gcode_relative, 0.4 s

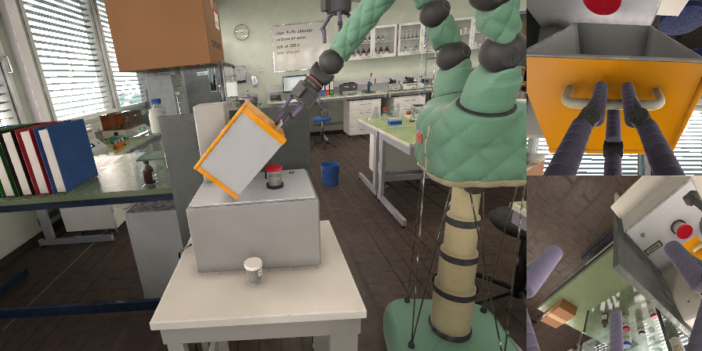R 492 44 735, 0 0 -100, 0 100 0, 102. L 691 241 490, 68 12 -72, -50 79 -34, 17. Camera 556 1257 646, 20 -93 -31, -98 -18 -9

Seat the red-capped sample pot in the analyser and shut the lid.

T1 G91 G1 X-0.7 Y-0.1 Z0.2
T2 G91 G1 X-46.4 Y-7.8 Z-57.7 A0.6 B-4.2 C0.0 S0.5
